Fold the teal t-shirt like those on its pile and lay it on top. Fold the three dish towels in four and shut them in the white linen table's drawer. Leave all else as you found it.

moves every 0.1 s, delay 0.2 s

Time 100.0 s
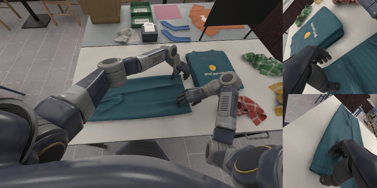C563 R563655314495600499400495493066t515506625i521587625m504587625r487587621l473589609e575626250 L559655360498600500400498492067t515494624i521412626m504412626r487411622l472409609e473586316 E508562

R499507499 L499507499
R499504499 L498505499
hold
R499501500 Lt500499500
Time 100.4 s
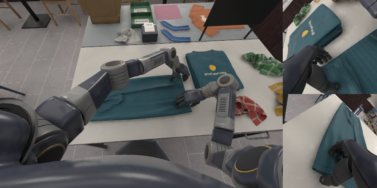C563 R563659314495600500400495493066t515506625i521587625m504587625r487587621l473589609e574627249 L559659360498600500400498492068t515495624i521412626m504413626r487411622l472409609e476587314 E508562

Ri500501500m501501500
hold
Lm501499500
Ri500499500r500497500l500497500 Lt500498500m501500500r500504500l500504501
R498501499t500506500i500496500m500498500r500494500l500494500 L497502499t500493500i500502500m500502500r500506500l500506501
R496501499t500511500i500494500m500497500 L496502498t500488500i500505500m500503500l500505500
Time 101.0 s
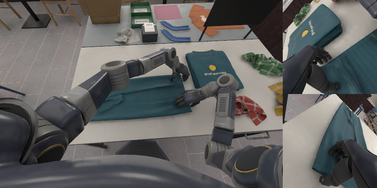C563 R563659315495600500400495493066t515506625i521588625m504587625r487587621l473589609e574627250 L559659361498600500400498492067t515495624i521412626m504412625r487411622l472409609e476587314 E508562

R495501499t501517499i500491500m500495500 L495502498t501482500i499508500m500506500r500504500l500503500
R496501499t501518499i500490500m500494500r500497500l500498500 L495502499t501486500r500503500l500502500
R496502499t501515498i500490500m500493500r500494500l500495500 L495502499t502483498i500509499m500507499r500505500l500504500
R496501499t500511498i500490499m500492500r500492500l500492500 L495503498t501484497i500509499m500508499r500507500l500507500
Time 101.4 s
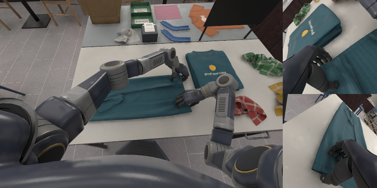C563 R562659314495600500400495493054t515514625i521582625m504584625r487582621l473583609e574627250 L558659360497600500400497492057t514488624i521417626m504415625r487417622l473416609e475588315 E508562

R497501499t500505499m500493500r500491500l500491500 L496503498i500508499m500508499r500507500l500507500
R497501499t500501500 L496502498t501493499i500505500m500506500r500507499l500507500
R497501499t500496501i499500500m500499500r500499500l500499500 L496502499500500499500t500499500m500504500r500506499l500506500
R497501499t499492502i500502501r500502500l500502500 L496502499t500501501
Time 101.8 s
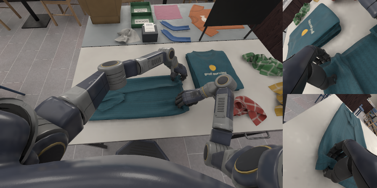C563 R561659314494600500400494493029t516529623i521572625m504575625r487574621l473575609e574627249 L557659360497600500400497492032t515472622i521427625m504424624r487424622l472423609e473588315 E508562

R496501499t499491501i500504501m500501501r500504500l500504500 L495502498t500504501i500499500r500501500l500501500
R496501500t499496501i500501501m500499501r500501500l500501500 L495502498t499508502m500500501r500498500l500497500
R496502500t500497500r500499500 L495502499t499510503i500498501l500497500
R495502499t500499500i500501500r500495500l500496500 L494502499t500507502m500499501r500501500l500501500
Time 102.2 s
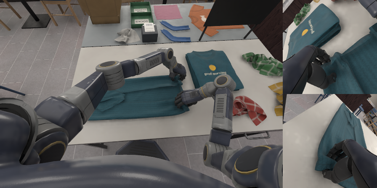C563 R560659314494600500400494493034t515524624i521571625m504573625r487573621l473575609e573627249 L556659360498600500400498492026t515470622i521429625m504428624r487430621l472428609e471589315 E508562

R495502499t500508499i500497500m500499500r500494500l500494500 L494503499t501497500i500503500m500501500r500505500l500505500
R495502499t501515498i500495499m500498500 L494503499t501488497i500508498m500504499
R495502499t501518496i500493498m500498499 L494503499t502484496i500510497m500505498l500504500
R495502499t501514497i500493499m500497500r500497500l500497500 L495503499m500504499r500502500
